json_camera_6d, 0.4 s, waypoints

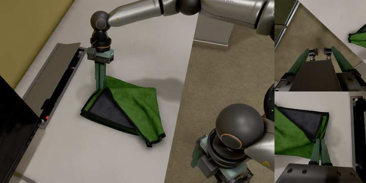R -132 -21 981, -8 88 47, -94 -22 25, 5. L 153 190 591, 1 61 79, -50 -68 53, 80. Camera 798, 0 -61 -79
{"right": {"position": [-0.132, -0.021, 0.981], "rotation": [-0.326, 0.422, -0.846, -0.943, -0.216, 0.255], "gripper": 0.005}, "left": {"position": [0.153, 0.190, 0.591], "rotation": [-0.863, 0.403, -0.304, -0.505, -0.683, 0.528], "gripper": 0.080}}

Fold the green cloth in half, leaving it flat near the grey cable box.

{"right": {"position": [-0.120, -0.038, 0.952], "rotation": [-0.293, 0.429, -0.854, -0.944, -0.269, 0.189], "gripper": 0.000}, "left": {"position": [0.153, 0.190, 0.591], "rotation": [-0.863, 0.403, -0.304, -0.505, -0.683, 0.528], "gripper": 0.080}}
